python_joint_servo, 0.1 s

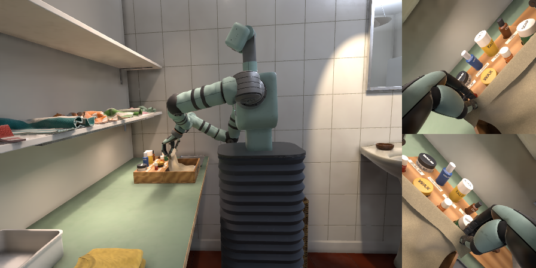R joints 9 26 7 115 57 -103 39, 445 -337 150, 0 0 -100, 100 2 0, 0, tips 13 37 102, 16 48 105, 4 47 104. L joints 88 2 -93 75 74 -90 130, 441 -148 146, -1 0 -100, -100 -1 1, 0, tips 13 -39 102, 17 -48 105, 3 -45 104. Torso joints 342. Base. Camera 118 1171 438, 11 -99 -14, -99 -10 -4
right.servo_j([0.165, 0.460, 0.121, 2.003, 1.003, -1.796, 0.677])
right.gripper.move(0.000)
right.move_thumb(0.013, 0.037, 0.102)
right.move_index(0.016, 0.048, 0.105)
right.move_middle(0.004, 0.047, 0.104)
left.servo_j([1.527, 0.027, -1.616, 1.312, 1.293, -1.574, 2.274])
left.gripper.move(0.000)
left.move_thumb(0.013, -0.039, 0.102)
left.move_index(0.017, -0.048, 0.105)
left.move_middle(0.003, -0.045, 0.104)
torso.move(0.342)
base.move(0.000, 0.000, 0.000)

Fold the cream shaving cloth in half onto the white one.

right.servo_j([0.146, 0.451, 0.109, 1.977, 0.963, -1.733, 0.639])
right.move_thumb(0.017, 0.062, 0.087)
right.move_index(0.017, 0.028, 0.095)
right.move_middle(0.004, 0.038, 0.100)
left.servo_j([1.502, 0.013, -1.633, 1.288, 1.261, -1.550, 2.270])
left.move_thumb(0.017, -0.063, 0.088)
left.move_index(0.017, -0.028, 0.095)
left.move_middle(0.004, -0.037, 0.100)
